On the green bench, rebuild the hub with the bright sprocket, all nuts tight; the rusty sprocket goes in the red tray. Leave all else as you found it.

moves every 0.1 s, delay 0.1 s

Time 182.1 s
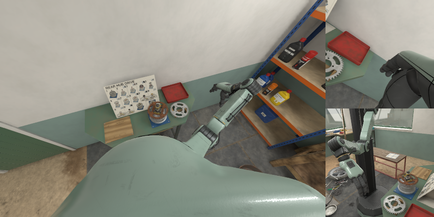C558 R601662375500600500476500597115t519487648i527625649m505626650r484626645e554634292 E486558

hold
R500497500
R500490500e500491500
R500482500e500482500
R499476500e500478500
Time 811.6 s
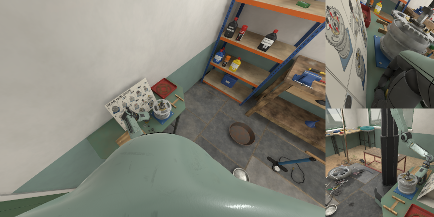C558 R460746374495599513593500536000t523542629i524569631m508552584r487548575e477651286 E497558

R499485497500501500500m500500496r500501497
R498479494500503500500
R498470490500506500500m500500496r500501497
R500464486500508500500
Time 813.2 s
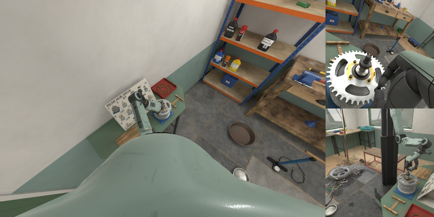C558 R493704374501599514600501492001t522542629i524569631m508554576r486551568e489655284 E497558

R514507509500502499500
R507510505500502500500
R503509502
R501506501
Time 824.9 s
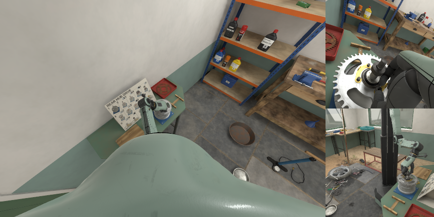C558 R498712378496599513595500532005t522539629i524574631m508552589r487548579e495659273 E497558

R500500500500501500500t500505500
R500500500500502500500t500501500i501495500
R500500501500502500500t500499500i500495500
R500501501500506500500t500500499i500499500
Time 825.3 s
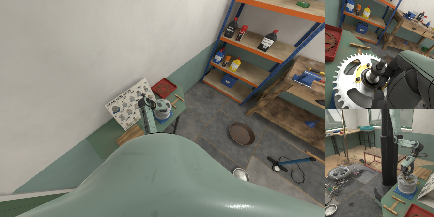C558 R498711379496599514595499530001t522540629i525568631m508552589r487548579e495659274 E497558

R500501500500511500500t500504498i500497498m500500499r500500499
R499501499500522500500m500500497r500501497
R498501499500534500500t501505498i501497498m500500496r500500497
R497501500499540500500i501496498r500500497
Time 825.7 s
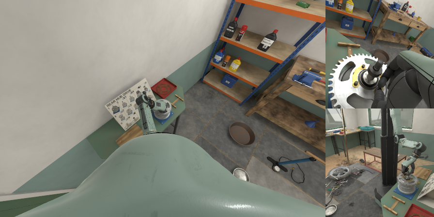C558 R498712379501599515600500497001t522541628i524568631m508552587r487549577e491655284 E497558

R497500501499540500500t501505498m500500497r500500497
R498500501499538500500t501506498i501494497m500500497r500501497
R498500501499535500500m500500497r500501497
R498500501499533501500t501507498i501493497m500500497r500501497
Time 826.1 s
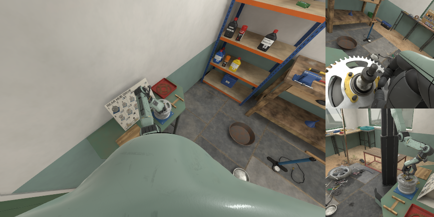C558 R497712378509599512582499443000t522541628i525569631m508552583r487549573e487643303 E497558

R499500501500529501500
R499500501500516501500t500508497i501492496m500501497r500501498
hold
Rt501509496i502490495m500501497r500501498
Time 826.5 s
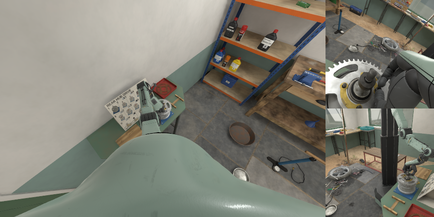C558 R497711378511599509564500423000t522541629i524569631m508553579r487551570e486636312 E497558

R501501500499500500500t501507497i502492496m500501497r500501497
R500501500t501504498i501495497m500501497
R500501500500500500500
Rt501505498i501494496
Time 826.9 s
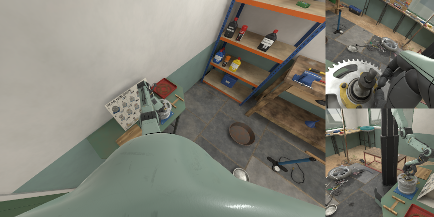C558 R497712378512599509564499423001t522541629i525569631m508554576r487552568e487635313 E497558

Rt500506498i501493496
R500500501t500504498i501495497
R500499501t500501500i500499500
R500498501500496500500t500499500i500501500
R501497500500484500500
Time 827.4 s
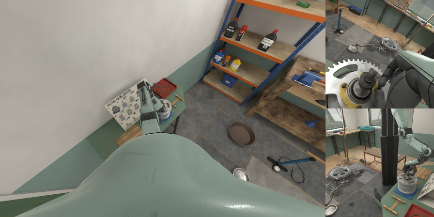C558 R497711378511599509565499424001t522541629i524569631m508554576r487552568e486636312 E497558

R502498499500473500500t500498500i500501500
R501499498500467500500t500498500i500502500m500500502r500499501
R501500499501463500500t500498500i499504500m500499506r500498506
R502501499501461500500t500499500m500498509r500497508
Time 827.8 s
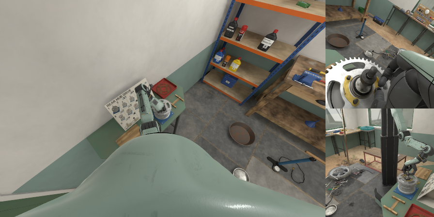C558 R497710378506599512590500457004t522539629i524571631m508554577r487551568e488648296 E497558

R504502500500460499500m500498509r500498508
R504503501501459499500t500501500m500500507r500499506
R503503500501460500500m500500503
R501502499501474500500i500500499m500501502r500500502
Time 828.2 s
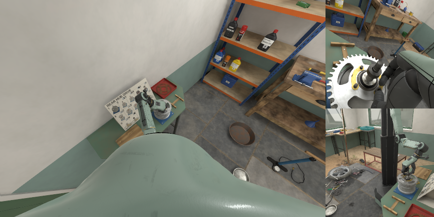C558 R498711378498599513599500517005t522539629i524574631m508552588r487548578e494658276 E497558

R500501500
R499501501501498500500
Rm500500501
R501500500
